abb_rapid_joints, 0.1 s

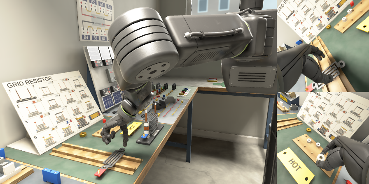R joints 90 42 -115 104 53 -30 76, 536 -74 101, -10 33 -94, 96 29 0, 7, tips 12 25 104, 13 51 105, 5 37 56, -8 33 50, -18 33 44. L joints 90 59 -124 126 26 -58 93, 451 214 62, 0 0 -100, -100 1 0, 52, tips 13 -7 104, 20 -71 105, 6 -72 105, -9 -34 55, -18 -33 50. Torso joints 739. Base. Camera 133 766 378, 38 -90 -22, -92 -38 -2
T_ROB_R: MoveAbsJ [90.5,41.6,-115.5,103.8,53.1,-29.6,75.6], vmax, fine, tool0;
T_ROB_R: g_MoveTo 7.0;
T_ROB_R: Set_thumb [12.4,24.6,104.4];
T_ROB_R: Set_index [12.9,51.3,105.2];
T_ROB_R: Set_middle [5.1,37.1,55.7];
T_ROB_R: Set_ring [-8.1,33.4,49.6];
T_ROB_R: Set_little [-17.7,32.9,44.4];
T_ROB_L: MoveAbsJ [89.9,59.3,-123.9,126.2,25.6,-57.9,93.1], vmax, fine, tool0;
T_ROB_L: g_MoveTo 52.2;
T_ROB_L: Set_thumb [12.5,-6.8,104.5];
T_ROB_L: Set_index [20.1,-71.4,105.2];
T_ROB_L: Set_middle [5.5,-71.8,105.4];
T_ROB_L: Set_ring [-8.6,-34.1,55.5];
T_ROB_L: Set_little [-18.2,-32.8,50.0];
Set_torso [739.3];
Set_base [0.0,0.0,0.0];

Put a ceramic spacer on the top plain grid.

T_ROB_R: MoveAbsJ [92.7,49.0,-112.1,120.4,46.2,-41.1,86.0], vmax, fine, tool0;
T_ROB_R: g_MoveTo 0.0;
T_ROB_R: Set_thumb [13.7,38.2,100.2];
T_ROB_R: Set_index [14.8,38.3,100.4];
T_ROB_R: Set_middle [5.1,37.1,54.0];
T_ROB_R: Set_ring [-8.2,33.4,48.5];
T_ROB_R: Set_little [-17.5,33.3,43.7];
T_ROB_L: MoveAbsJ [89.3,64.2,-125.4,125.3,23.4,-53.9,90.6], vmax, fine, tool0;
T_ROB_L: g_MoveTo 52.1;
T_ROB_L: Set_thumb [12.5,-6.7,104.5];
T_ROB_L: Set_index [20.1,-71.6,105.2];
T_ROB_L: Set_middle [5.5,-72.0,105.5];
T_ROB_L: Set_little [-17.8,-32.5,49.9];
Set_base [-0.1,0.2,0.0];
